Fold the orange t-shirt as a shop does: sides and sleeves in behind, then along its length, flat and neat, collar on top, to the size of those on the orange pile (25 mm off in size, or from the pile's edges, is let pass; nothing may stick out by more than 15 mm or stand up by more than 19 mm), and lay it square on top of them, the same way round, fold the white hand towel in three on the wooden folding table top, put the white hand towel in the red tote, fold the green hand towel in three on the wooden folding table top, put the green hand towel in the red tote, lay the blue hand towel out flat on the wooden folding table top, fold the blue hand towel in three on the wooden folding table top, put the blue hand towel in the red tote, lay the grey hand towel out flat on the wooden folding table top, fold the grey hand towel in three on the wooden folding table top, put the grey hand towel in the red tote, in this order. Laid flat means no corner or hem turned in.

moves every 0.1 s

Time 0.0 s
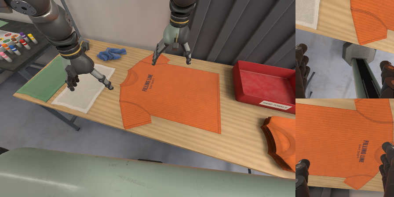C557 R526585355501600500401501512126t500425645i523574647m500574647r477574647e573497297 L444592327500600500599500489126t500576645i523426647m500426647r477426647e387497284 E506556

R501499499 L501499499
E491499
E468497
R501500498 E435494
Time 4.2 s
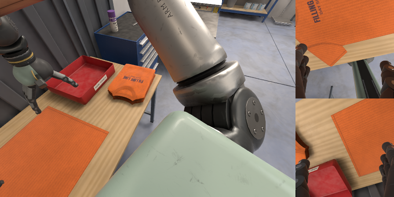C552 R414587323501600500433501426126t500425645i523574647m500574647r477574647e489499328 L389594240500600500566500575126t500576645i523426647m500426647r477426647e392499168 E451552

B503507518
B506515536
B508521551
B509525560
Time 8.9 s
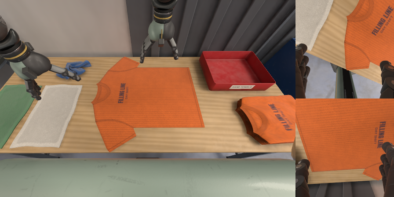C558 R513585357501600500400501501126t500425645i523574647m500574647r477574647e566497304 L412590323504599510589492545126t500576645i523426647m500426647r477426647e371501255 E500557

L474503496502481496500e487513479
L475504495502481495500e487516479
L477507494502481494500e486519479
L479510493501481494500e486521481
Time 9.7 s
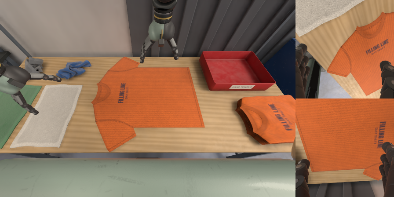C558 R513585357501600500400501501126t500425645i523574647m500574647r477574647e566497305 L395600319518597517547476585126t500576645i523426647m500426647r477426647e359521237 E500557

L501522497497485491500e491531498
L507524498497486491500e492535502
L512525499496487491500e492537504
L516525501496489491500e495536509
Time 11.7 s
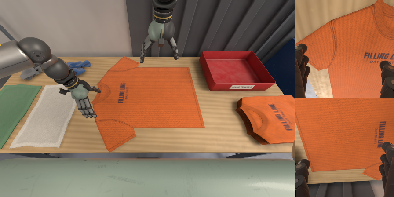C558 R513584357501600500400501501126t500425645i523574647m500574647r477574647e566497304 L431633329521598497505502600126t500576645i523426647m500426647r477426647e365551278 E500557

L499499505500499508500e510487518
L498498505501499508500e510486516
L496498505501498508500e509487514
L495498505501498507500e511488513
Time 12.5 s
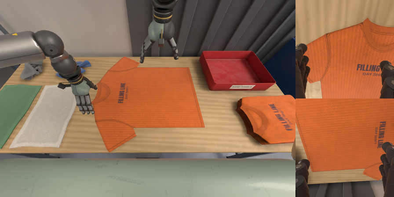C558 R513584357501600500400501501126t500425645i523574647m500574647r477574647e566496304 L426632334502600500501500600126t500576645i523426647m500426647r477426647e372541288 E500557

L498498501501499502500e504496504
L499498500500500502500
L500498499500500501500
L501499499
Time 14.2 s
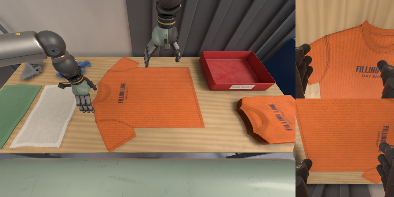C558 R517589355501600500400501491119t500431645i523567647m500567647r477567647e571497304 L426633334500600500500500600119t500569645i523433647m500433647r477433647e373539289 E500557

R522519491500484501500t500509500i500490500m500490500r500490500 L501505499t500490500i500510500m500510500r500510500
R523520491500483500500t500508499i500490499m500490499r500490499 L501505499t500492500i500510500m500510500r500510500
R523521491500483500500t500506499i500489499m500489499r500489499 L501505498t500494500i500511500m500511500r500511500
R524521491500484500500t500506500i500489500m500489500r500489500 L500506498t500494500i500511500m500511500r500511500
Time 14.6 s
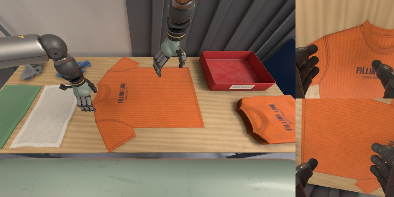C558 R525597352501600500405501469098t500440645i523555647m500555647r477555647e579500304 L426635334500600500500500600098t500560646i523444647m500444647r477444647e374539290 E500557

R524520491501484500500t500507500i500489500m500489500r500489500 L500506499t500493500i500511500m500511500r500511500
R524521490501484500500t500508499i500489500m500489500r500489500e522514501 L501505499t500492499i500511500m500511500r500511500
R523520490500484500500t500509500i500489500m500489500r500489500e524519503 L502504499t500492499i500511500m500511500r500511500
R524521491500484500500t500510500i500489500m500489500r500489500e524521503 L501505499t500491500i500512500m500512500r500512500
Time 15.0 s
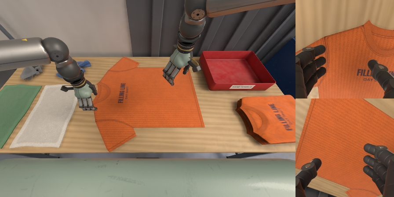C558 R537607348501600500417501444075t500448645i523541646m500541646r477541646e590505303 L426638334500600500500500600075t500551645i523459647m500459647r477459647e374540290 E500557

R523520492500484500500t500510500i500495500m500495500r500495500e523519501 L501505499t500490500i500505500m500505500r500505500
R523521491500484500500t500510500i500495500m500495500r500495500e523521500 L500506499t500490500i500505500m500505500r500505500
R523521491500484500500t500510500i500496500m500496500r500496500e521519499 L500505499t500490500i500504500m500504500r500504500
R524521490500484500500t500510500e520519498 L501505499t500490500
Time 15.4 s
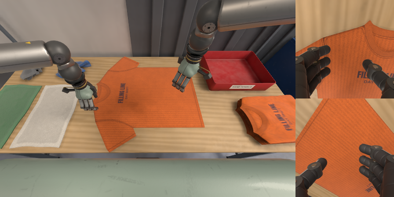C558 R546617345500600500433500426057t500459645i523533647m500533647r477533647e600513303 L426641334500600500500500600057t500541645i523467647m500467647r477467647e374541291 E500557

R523520491500484500500t500503500e521520497 L501505499t500497499
R523521491500483500500t500511498i500492499m500492499r500492499e519519496 L501506499t500489498i500507499m500507499r500507499
R523521491500484500500t500502500i500499500m500499500r500499500e519521495 L500505499t500498500i500501500m500501500r500501500
R523521491500484500500t500504499i500499500m500499500r500499500e519520494 L500505498t500496500i500501500m500501500r500501500
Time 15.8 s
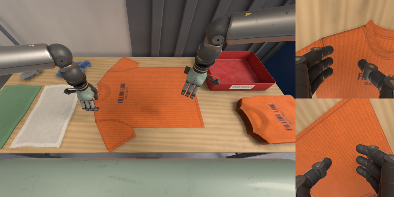C558 R556626341500600500454500411043t500467644i523528646m500528646r477528646e609521300 L426644334500600500500500600044t500533644i523471647m500471647r477471647e374542291 E500557

R523520491500484500500t500500501i500503500m500503500r500503500e517516493 L500505499t500500501i500497500m500497500r500497500
R523520491501484500500i500502500m500502500r500502500e516516492 L500506499i500498500m500498500r500498500
R523521491501484500500e519520490 L500506499
R522521491500483500500e515520492 L501506499
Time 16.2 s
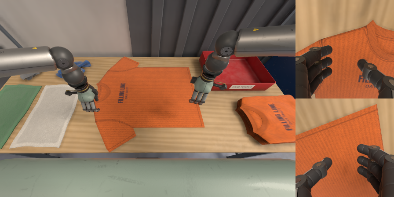C558 R565634338500600500474500404046t500467645i523531646m500531646r477531646e617529296 L426646334500600500500500600046t500533645i523469647m500469647r477469647e374544292 E500557

R521522492500483500500e514521492 L501507499
R518524493500485500500e511522494 L500509499
R514527494500490500500e510526495 L500511499
R509528496501495500500e504525499 L500514499
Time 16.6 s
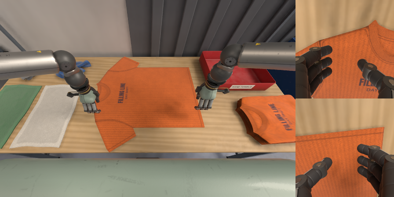C558 R574646335500600500498500400046t500467645i523531646m500531646r477531646e623539293 L426651334500600500500500600046t500533645i523469647m500469647r477469647e375546293 E500557

R505528497 L500515499
R502524498 L500513499
R500514498 L499508499
hold
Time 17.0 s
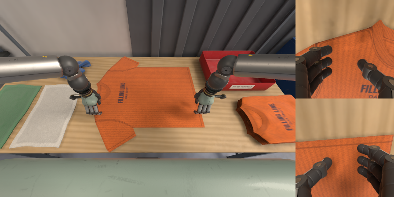C558 R575656334500600500499500400046t500467645i523531646m500531646r477531646e623545293 L426656334500600500500500600046t500533645i523469647m500469647r477469647e376548293 E500557

R500499499
hold
hold
hold
hold
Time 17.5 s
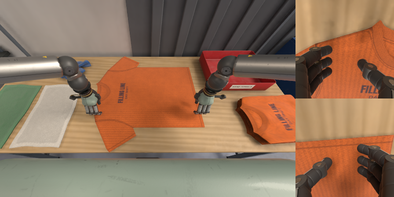C558 R575656334500600500499500400046t500467645i523531646m500531646r477531646e623545293 L426656334500600500500500600046t500533645i523469647m500469647r477469647e376548293 E500557

R500498499500499500500
hold
hold
hold
R499502499 L499502499
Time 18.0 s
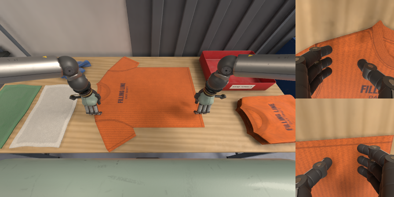C558 R575656334500600500500500400046t500467645i523531646m500531646r477531646e623545293 L426656334500600500500500600046t500533645i523469647m500469647r477469647e376548293 E500557

R499504499 L499505499
R499507500 L500507499
R499509500 L500509500
R499510499500501499500 L500510500
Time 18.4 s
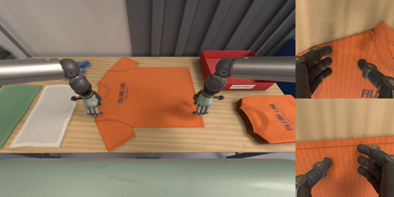C558 R575660334500600500500500400046t500467645i523531646m500531646r477531646e622546294 L425660334500600500500500600046t500533645i523469647m500469647r477469647e376550294 E500557

R499510500 L500509500
R499508500 L500507499
R500505499 L500505499
R500502499
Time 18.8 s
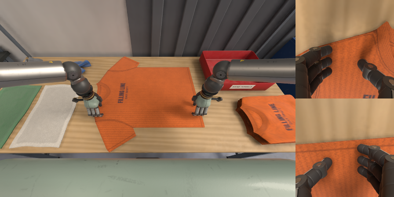C558 R574663334501600500499500400046t500467645i523531646m500531646r477531646e621548296 L425663335500600500500500600046t500533645i523469647m500469647r477469647e377552295 E500557

hold
hold
L500500499
R500500499
R500501499 L500501499
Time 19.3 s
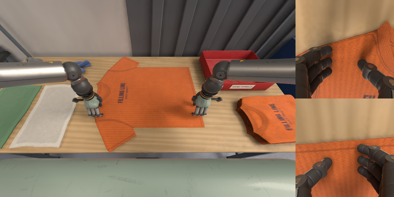C558 R574663335501600500499500400046t500467645i523531646m500531646r477531646e621549296 L425663335500600500500500600046t500533645i523469647m500469647r477469647e377552295 E500557

R500502499 L500502499
R500502499 L500502499
R500502499 L500502499
R501502499 L500502499
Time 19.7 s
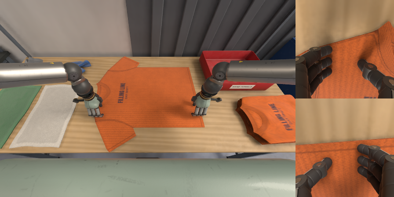C558 R574664335501600500499500400046t500467645i523531646m500531646r477531646e621549296 L425664335500600500500500600046t500533645i523469647m500469647r477469647e377553295 E500557

R501502499 L500502499
R500503499 L500502499
Rt500500499
R500502499i500500501r500500501
Lt500500499
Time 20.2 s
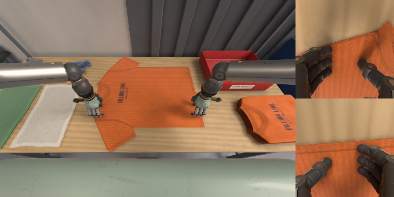C558 R574665335500600500499500400046t500467645i523531646m500531646r477531646e620550297 L425665335500600500500500600046t500533645i523469647m500469647r477469647e377553295 E500557

Rm500500501 L500502499
hold
Rm500501501r500501501
Ri500501500
L500502499
Rt500501500i500498500m500498500r500498500 Lt500499501i500502500m500501500r500501500
Rt500504500i500495500m500495500r500495500 Lt500496501i500505500m500505500r500505500
R500502499
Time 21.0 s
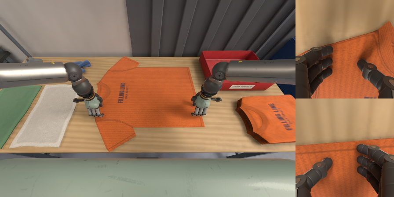C558 R574665335500600499499499400043t500469645i523529647m500529647r477529647e620550297 L425665335500600500500500600043t500532645i523472647m500471646r477471646e377553296 E500557

Rt500504500i500495500m500495500r500495500 Lt500495500i500505500m500505500r500505500
Rt500504500i500495500m500495500r500495500 Lt500495500i500505500m500505500r500505500
Rt500504500i500495500m500495500r500495500 Lt500495500i500505500m500505500r500505500
Rt500504500i500495500m500495500r500495500 Lt500495500i500505500m500504500r500505500
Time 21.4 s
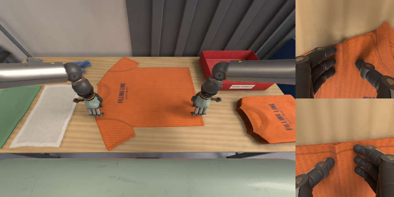C558 R574665335500600499499499400035t500472645i523524646m500525647r477525647e620550297 L425665335500600500500500600035t500529645i523476647m500476646r477476646e377553296 E500557

Rt500504500i500495500m500495500r500495500 Lt500495500i500505500m500504500r500505500
Rt500504500i500495500m500495500r500495500 Lt500494500i500505500m500504500r500505500
Rt500504500i500495500m500495500r500495500 Li500505500m500504500r500505500
Rt500504500i500496500m500495500r500495500 Lt500494500i500505500m500504500r500505500
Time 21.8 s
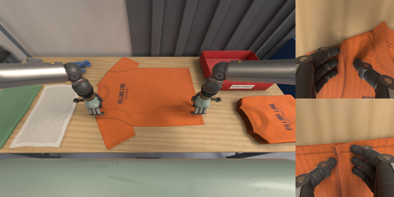C558 R574665335500600500499500400025t500477645i523518646m500518646r477519646e620550297 L425665335500600501500499600025t500524645i523483647m500481646r477481646e377553295 E500557

Rt500504500i500496500m500495500r500495500 Lt500494500i500505500m500504500r500505500
Rt500504500i500496500m500495500r500496500 Lt500494500i500505500m500504500r500505500
Rt500504500i500496500m500496500r500496500 Lt500494500i500505500m500504501r500505500
Rt500505500i500496500m500496500r500496500 Lt500494500i500505500m500504501r500505500
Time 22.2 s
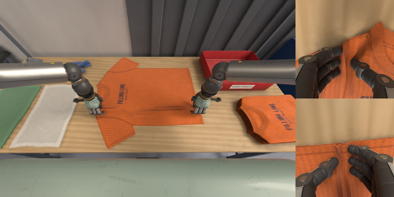C558 R574665335500600500499500400016t500480645i523514646m500514646r477514646e620550297 L425665335500600501500499600016t500519645i523488647m500486647r477486647e377553295 E500557

Ri500496500m500496500r500496500 L499502498t500494500i500506500m500505500r500505500
Rt500505500i500496500m500496500r500496500 Lt500494500i500506500m500506500r500505500
Rt500505500i500496500m500496500r500496500 Lt500494500i500506500m500506500r500505500
Rt500505500i500496501m500496501r500496501 Lt500499500i500506500m500505500r500506500
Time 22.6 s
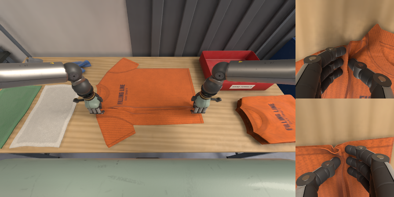C558 R574665335500600500499500400008t500484645i523509646m500509646r477510646e620550297 L425664335500600501500499600006t500515646i523494647m500491647r477491647e377553295 E500557

R501502498t500506500i500496501m500496501r500496501 Li500507499m500506499r500506499
Ri500496500m500496500r500496500 Lt500500499m500507499r500506499
Rt500506500i500495500m500495500r500495500 L500502498t500499499r500506499
Rt500502499i500495500m500494500r500495500 Lm500506499r500506499
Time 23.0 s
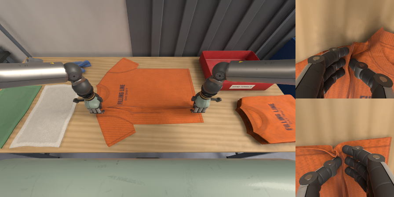C558 R574665335500600500499500400003t500486646i523504647m500506647r477505647e621550297 L425664335500600500500500600004t500517646i523499647m500495647r477496647e377553295 E500557

Ri500495500m500499500r500495500 Lt500488495i500505497m500506497r500505497
Rt500508497i500498499m500496498r500498499 Lt500478490i500511495m500511495r500509495
Rt500520491i500493496m500491495r500493496 Lt500470484i500515492m500515492r500513493
R500502499t500528485i500489494m500486493r500489494 L499502499i500513493
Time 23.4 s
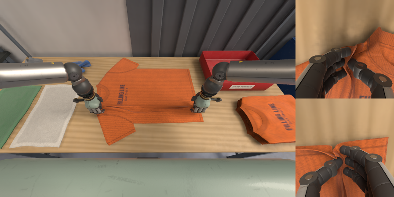C558 R574665335500600500499500400001t500488645i523499645m500507647r477501645e621550297 L425664335500600500500500600003t500514645i523503645m500493647r477500645e377553295 E500557

Rt500530482i500488493m500483492r500488493
Rt500528483i500492495r500490495 Lr500509495
R501502498i500496498
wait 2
Rt500525485
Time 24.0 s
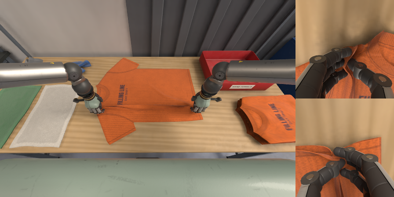C558 R574664335500600500500500400000t500492644i523490640m500510648r477497643e620549297 L425664335500600500500500600003t500514645i523503645m500493647r477501645e377553295 E500557

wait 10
L499503498
hold
L499502498
hold
hold
hold
hold
R501497498 L499497499
R501491500 L499491501
R501486503 L499486504
R501483505500500501500m500477490 L499483505
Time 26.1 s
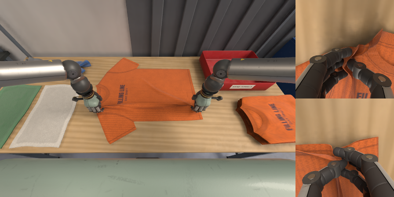C558 R574661336500600500500500400000t500496642i523490640m500512649r477496643e621548296 L425661336500600500500500600003t500513644i523504644m500492648r477501644e377551295 E500557

R502482507 L499482508
R502482509 L499482509
R501482511t500520488 L500482511
R501482512 L499483512
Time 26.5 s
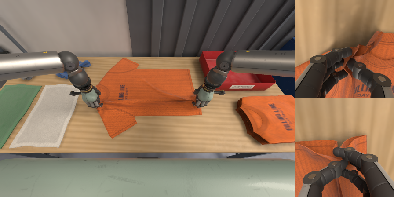C558 R575654340499600500500500400000t500497642i523490640m500512649r477496643e621544295 L425654340500600500500500600003t500513644i523504644m500492648r477501644e377548295 E500557

R501482512 L499483512
R501483512 L499482512
R501483512i500499500m500475489e491488507 L499482512
R501483511e491489507 L499483512
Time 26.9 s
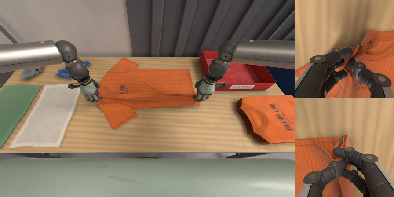C558 R575647345499600500500500400000t500498642i523490640m500513650r477496643e619540297 L425646346500600500500500600004t500513644i523504644m500492648r477501644e379544296 E500557

R501482511r500493497 L499483512
R501483511 L499483511
R501484511 L499483511
R501484510r500493496 L500485510
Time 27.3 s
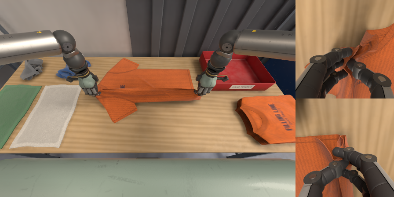C558 R575641350499600500500500400000t500498642i523489640m500513650r477496643e617537298 L425640350500600500500500600004t500513644i523504644m500492648r477501644e381541298 E500557

R501486508 L500487509e508489506
R501489507 L499489507e509487506
R501493503 L499492503e506493504
L500497500
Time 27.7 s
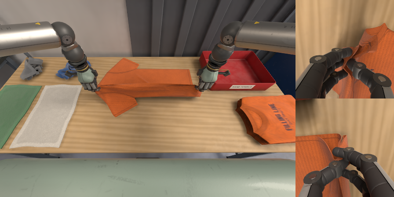C558 R576635354500600500500500400000t500498642i523489640m500513650r477496643e616535299 L425635354500600500500500600004t500513644i523504644m500492648r477501644e383537299 E500557

R500499499 L499499499500500500500
hold
hold
hold
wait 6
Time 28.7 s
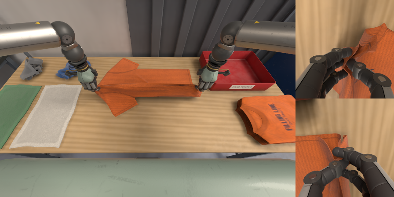C558 R576635354500600500500500400000t500498642i523489640m500513650r477496643e616535299 L425635354500600500500500600004t500513644i523504644m500492648r477501644e383537299 E500557

R500495500 L500496500
R500490503 L500491503
R500485506 L499485505e507489504
R500481507 L499481507e509483504
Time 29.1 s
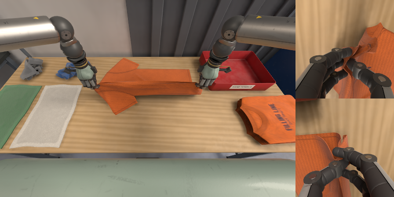C558 R576630356500600500500500400000t500498642i523489640m500513650r477496643e615533299 L425631356500600500500500600004t500513644i523504644m500492648r477501644e384535300 E500557

R500479508 L499479508e509485504
R501479508500500499500 L500478508
R501479508 L500478508
R500478508e489485504 L499479508
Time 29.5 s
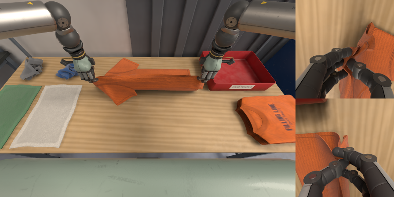C558 R576621360500600500500500400000t500498642i523489640m500513650r477496643e613529300 L425621361500600500500500600004t500513644i523504644m500492648r477501644e386529300 E500557

R500478507e487481504 L499480507e511486504
R500478508e488484504 L499479508e513481504
R500479508 L500478508
R501479508 L500479508500500501500
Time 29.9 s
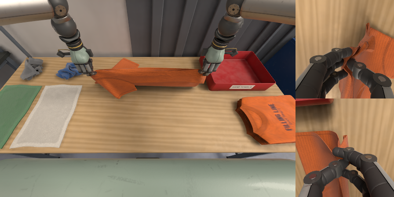C558 R575614364500600500500500400000t500498642i523489640m500513650r477496643e609522301 L425614364500600500500500600004t500513644i523504644m500492648r477501644e390522301 E500557

R500479508e486487504 L500479508
R500480508e484483503 L499480508e513487503
R500483506 L499483505e512486502
R500487503 L500487503e510489502
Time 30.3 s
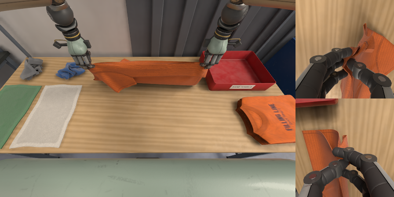C558 R575605368500600500500500400000t500498642i523489640m500513650r477496643e605516301 L425605368500600500500500600004t500513644i523504644m500492648r477501644e395517302 E500557

R501493501 L500493501
hold
hold
hold
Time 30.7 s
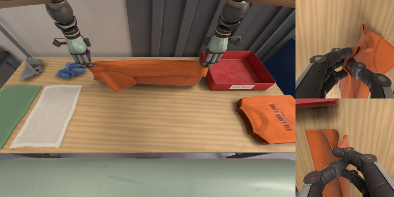C558 R575604368500600500500500400000t500498642i523489640m500513650r477496643e604515301 L425604368500600499500501600004t500513644i523504644m500492648r477501644e396515302 E500557

hold
hold
hold
hold
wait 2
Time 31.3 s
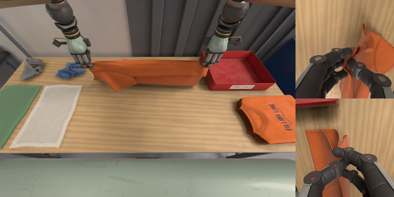C558 R575604368500600500500500400000t500498642i523489640m500513650r477496643e604515301 L425604368500600499500501600004t500513644i523504644m500492648r477501644e396515302 E500557

R501502495 L499502495
R501506490 L499505490
R501510485 L500509485
R501512481 L500512481
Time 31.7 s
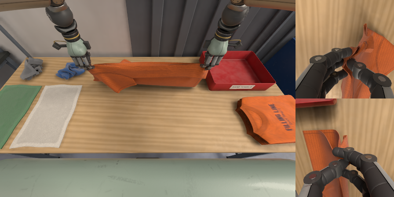C558 R575606365500600500500500400000t500498642i523489640m500513650r477496643e607516300 L425606365499600499500501600004t500513644i523504644m500492648r477501644e393516300 E500557

R501513479 L499513480501500499500
R501513479 L500513480
R501514480 L500514479
R501514480501500500500 L500514480m500519491
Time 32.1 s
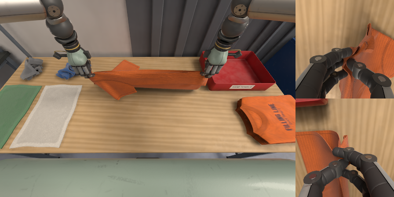C558 R576612357500600500500500400000t500498642i523489640m500513650r477496643e613519296 L424612357500600500500500600003t500512644i523504644m500492648r477501644e386520297 E500557

R501515480502500500500 L500514480501500500500r500509495
R501515480502500500500 L500515480503500500500
R501515480503500500500 L500515480504500500500
R500515480503500500500 L499514480503500500500e489506491
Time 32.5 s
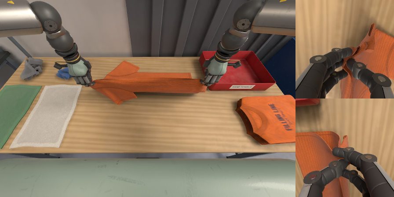C558 R576619349500600503500503400000t500498642i523489640m500513650r477496643e619523292 L424619350500600504501496600003t500512644i523504644m500492648r477501644e380523292 E500557

R500515480503500500500 L499515480503499500500
R501515481503500500500e511507491 L500515481503499500500
R501515481504501500500e510507491 L500515480503500500500
R501515480504501500500e510508491 L500515480504500500500
